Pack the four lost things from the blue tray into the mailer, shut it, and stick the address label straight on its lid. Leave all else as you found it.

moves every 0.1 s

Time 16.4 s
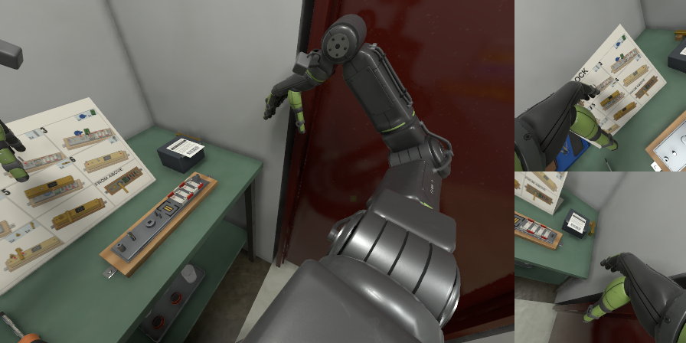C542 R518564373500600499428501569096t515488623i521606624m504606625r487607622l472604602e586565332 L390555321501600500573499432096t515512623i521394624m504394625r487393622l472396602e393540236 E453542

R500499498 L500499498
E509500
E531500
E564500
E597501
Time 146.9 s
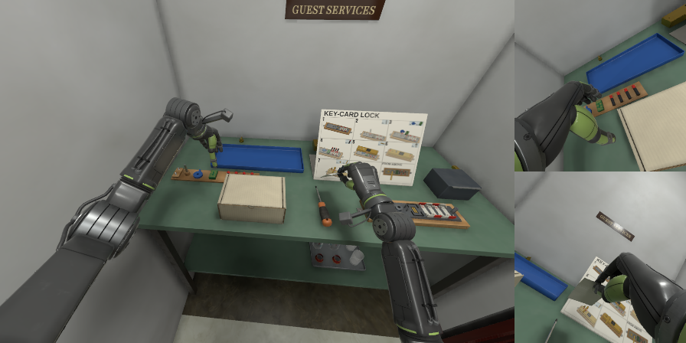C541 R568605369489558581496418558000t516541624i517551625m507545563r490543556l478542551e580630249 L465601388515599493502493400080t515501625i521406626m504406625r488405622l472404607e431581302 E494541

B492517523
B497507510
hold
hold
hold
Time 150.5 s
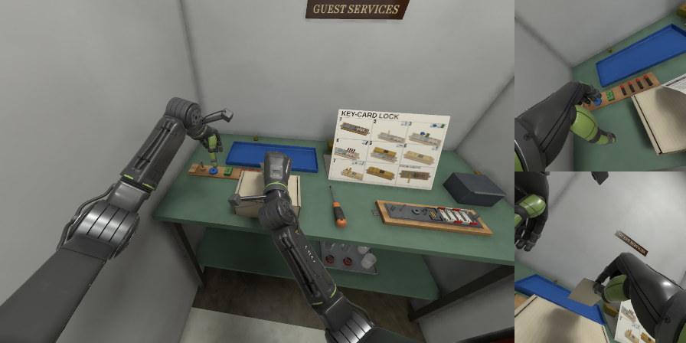C541 R510600374503557582510418557000t516541624i517551625m507545563r490543556l478542551e549629267 L465601388514599493502493400080t515501625i521406626m504406625r488405622l472404607e429581302 E494541

R498522497501505500500e507500500
R499520497e514500502
R500519494e517500502
R500518491e517500501
R499517489e517499501
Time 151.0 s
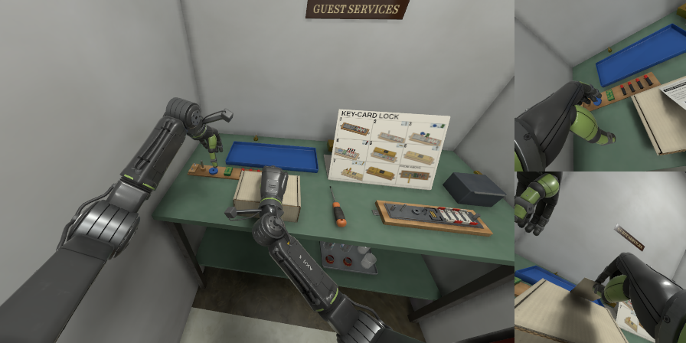C541 R510612371507556582512418556000t516541624i517551625m507545563r490543556l478542551e556629267 L465601388514599493502493400080t515501625i521406626m504406625r488405622l472404607e429581302 E494541

R499516490e515498502
R499515492e512498502
R499513494e508499501
R500507496e504500501
hold
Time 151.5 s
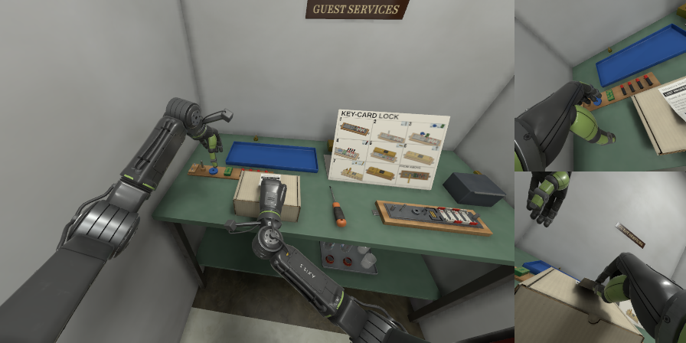C541 R509619368507557582512418556000t516541624i517551625m507545563r490543556l478542551e562629267 L465601388514599493502493400080t515501625i521406626m504406625r488405622l472404607e429581302 E494541

hold
hold
R502496503492500502500t501504499i500495498e500495511
R503494507484500504500t500499500i500499500e502490523
R503495509479500505500t500498500i500502500e504485532
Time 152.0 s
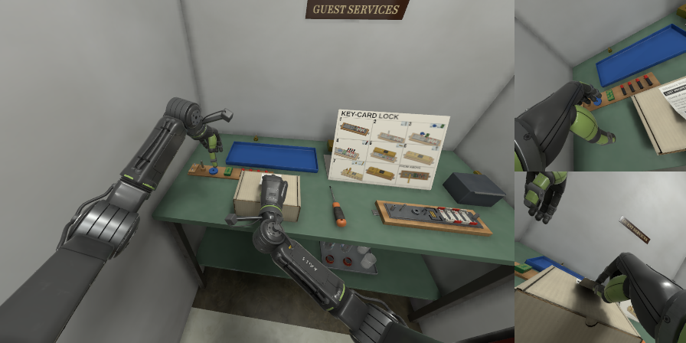C541 R510619369505566575515425565000t516540624i517552625m507545563r490543556l478542551e562627271 L465601388514599493502493400080t515501625i521406626m504406625r488405622l472404607e429581302 E494541

R501498507476500505500t500496500i500504500e504481536
R501499505475500505500t500489500i499513499m500499503r500499502l500499501e501480534
R501500503475499505500t500480500i499518500m500499505r500497503l501498505e500479532
R500501502474499505500t500479500m500497505r500499505l500499503e498478530
R500502501474500505500t500483499i499508500m499500506r500499503l501499505
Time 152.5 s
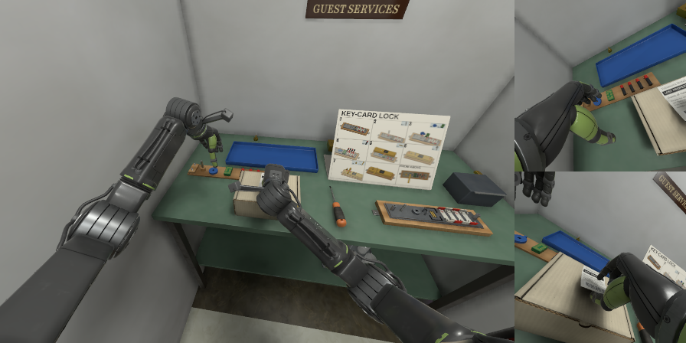C541 R510620371498592539519463591019t516522624i516569625m507543567r490541559l478540554e563617288 L465601387514599493502493400080t515501625i521406626m504406625r488405622l472404607e429581302 E494541

R500503501475500506500t499489499m499501506r500501504l501499504e494478526
R499504500475500506500r500500504e497477525
R501502499478500505500t499498500m500500502l500499502e497478522
R500502498481499504500t499500501m500500502r500500502l500500502e498481518
R501501498487500503500t500507501r500500502e501485513
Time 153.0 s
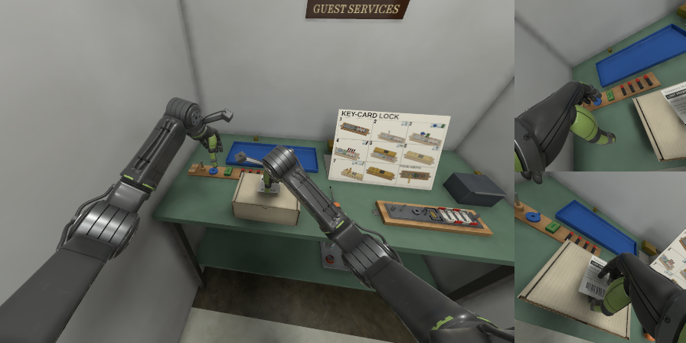C541 R510623370489599497521505598030t515512623i515572625m506543573r490541564l478539559e561606299 L465601387514599493502493400080t515501625i521406626m504406625r488405622l472404607e429581301 E494541

R500500498493500502500t500509501r500499501
Rr500499501
Rt500504500
Ri500498500
Rt501506499i501493499m500500498r500500498l501500498
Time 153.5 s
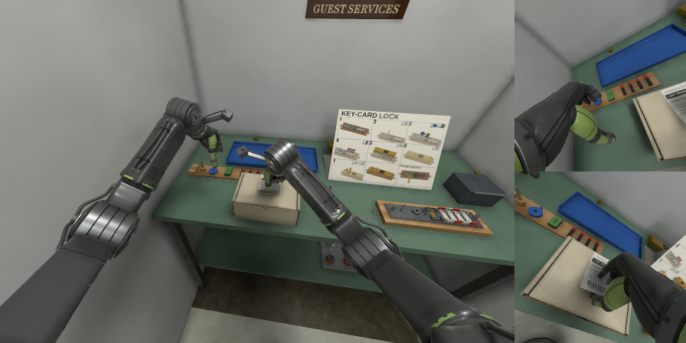C541 R510623369487599491521512597021t515522624i515571625m506543574r490540566l478539560e561604301 L465601387514599493502493400080t515501625i521406626m504406625r488405622l472404607e429581301 E494541

Rt500501500i500499500m501500500r499500500l501500500
R501501499t500499501i499502501r500500501
R502504500t500502500i500499500r500500501
R502505500t501508499i501492499m500500497r500500497l500500497e503499500
R500505499t500506499i500494499l500500497
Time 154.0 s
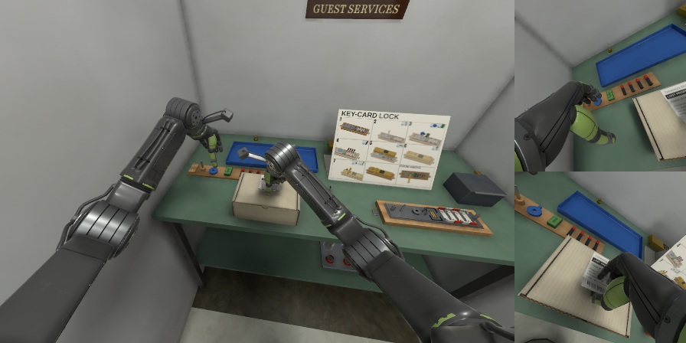C541 R510624370487599491521512597014t515526624i516567625m507543573r490540565l479539559e562604301 L465601387514599493502493400080t515501625i521406626m504406625r488405622l472404607e429581301 E494541

R500506499t500502500i500499500m499500497r500500497
R500499499500500500500t499498500i499503500m500500497r500500497l500500498
Rt500497501r500501498l500501498
Rt500498500
R500498498r500501500
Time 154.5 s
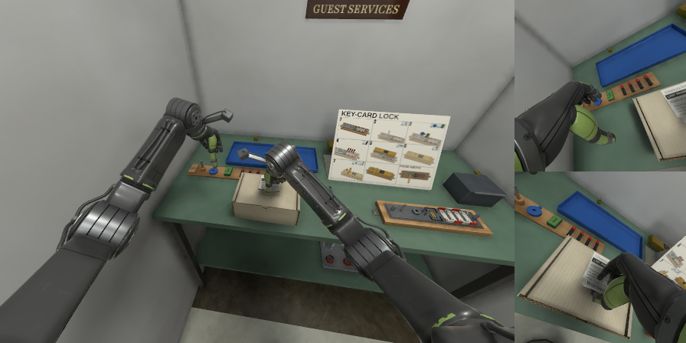C541 R510625370487599491521512597014t515526624i515567624m507543569r490541561l478540555e563604301 L465602387514599493502493400080t515501625i521406626m504406625r488405622l472404607e429581301 E494541

R500498498l501500500
Rm499500501r500500501
R500499498t500493501i500507501m499499504r500498504l501498503
R499501495t500481501i500519501
R499502492t500475501i500524501r500499503
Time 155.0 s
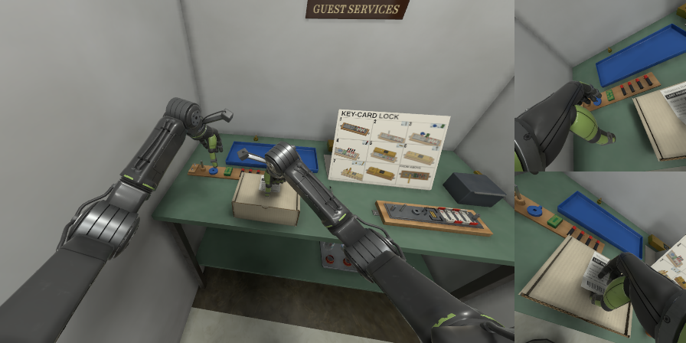C541 R510625369487599491521511597025t515519625i515575625m506542572r490539564l479539558e563605300 L465602387514599493502493400080t515501625i521406626m504406625r488405622l472404607e429581301 E494541

R499503492i500519500m500501502l500500501
R500504494t500491499i500516499m500501502r500501501
R500505497i500514498r500501501l500501501
Ri500513498
R501504500498500500500i500511498
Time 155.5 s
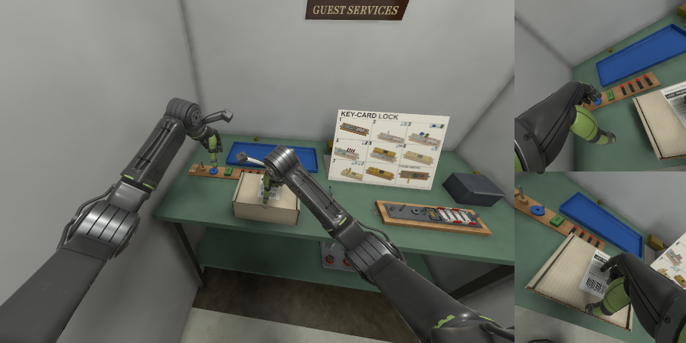C541 R509625367487599493521510597052t515501624i515592625m506543574r490540566l479539559e563606300 L465602388514599493502493400080t515501625i521406626m504406625r488405622l472404607e429581302 E494541

Ri500510499
Rt500506500i500498500
R502498503501499498500i500494500
R502492508505498495500i500494500
R503491515507498494500t500501500i500497500
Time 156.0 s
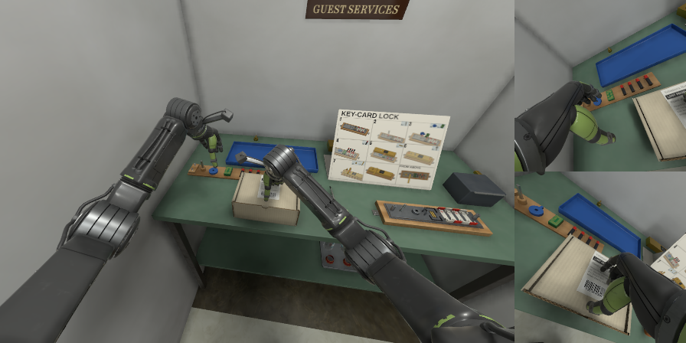C541 R510624369490599495519506598046t515506624i515590625m506543574r490540566l479539559e563605300 L465602388514599493502493400080t515501625i521406626m504406625r488405622l472404607e429580301 E494541

R503496518508498495500t500506500i500494501m500500499r500500499
R503503514506498497500t500501500i500496500m500501500r499500500
R502506508503499498500t500504500i500494500m500500499r499500500
R501507503t500498500i499500500m500500501r500500501
R500507501i500501500
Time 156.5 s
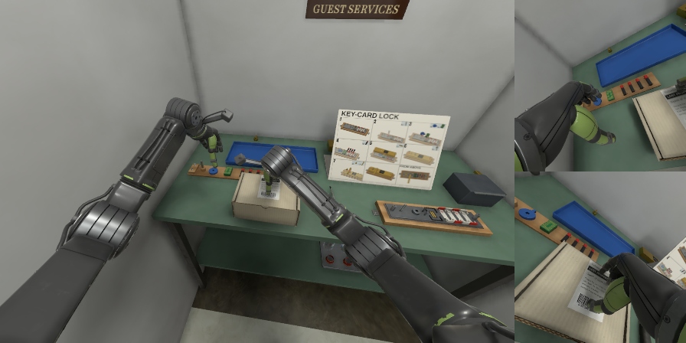C541 R511625376496600503517497598040t515509624i515584625m506544574r490540566l479539559e563604301 L465601387514599493502493400080t515501625i521406626m504406625r488405622l472404607e429581301 E494541

R500505500i500502500
hold
Ri500503500
hold
Rt500495500i500506500
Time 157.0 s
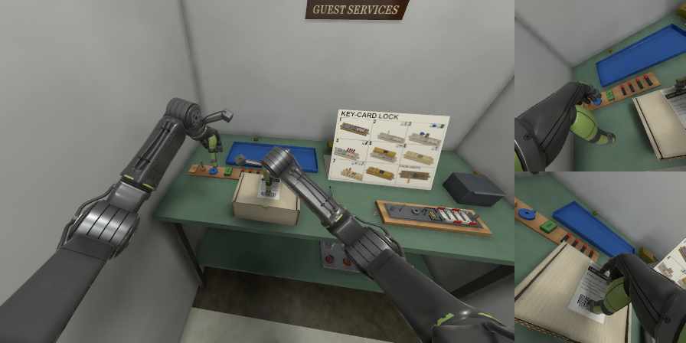C541 R511626377496600504517497598041t515508624i515585625m506544575r490540566l479539559e563604301 L465602388514599493502493400080t515501625i521406626m504406625r488405622l472404607e429581302 E494541

R500504498t500485500i500517500
Rt500482499i500519498
Rt501484498i501515497
R500503498t501491498
R500503498t500506502i500497501m500500499r500500499
